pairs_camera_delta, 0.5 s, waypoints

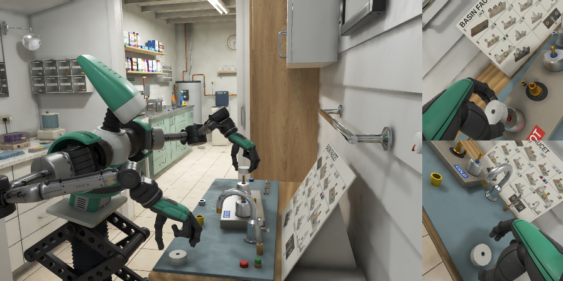R -88 263 889, 3 98 17, 97 -7 23, 65, tips 15 7 124, 24 87 126, 7 87 126, -10 41 66, -21 39 59. L 125 104 1300, 4 99 17, -90 -4 43, 39, tips 15 -18 124, 24 -72 125, 6 -72 125, -10 -43 56, -22 -42 51. Base. Camera 470, -2 -99 -17

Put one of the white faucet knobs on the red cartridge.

R: position x=+0 y=+0 z=+0 rotation rx=-0.1 ry=+0.1 rz=+0.0 grip=-1 thumb thumb_x=+0 thumb_y=+0 thumb_z=+0 index index_x=+0 index_y=+1 index_z=+0 middle middle_x=+0 middle_y=+0 middle_z=+0 ring ring_x=+0 ring_y=+0 ring_z=+0 little little_x=+0 little_y=+0 little_z=+0 | L: position x=-3 y=+7 z=+0 rotation rx=+1.6 ry=+0.2 rz=-1.4 grip=-15 thumb thumb_x=+1 thumb_y=-12 thumb_z=-2 index index_x=-1 index_y=+6 index_z=-1 middle middle_x=+0 middle_y=+7 middle_z=-2 ring ring_x=+0 ring_y=+0 ring_z=+0 little little_x=+0 little_y=+0 little_z=+0 | base forward=+0 left=+0 turn_left=+0.0
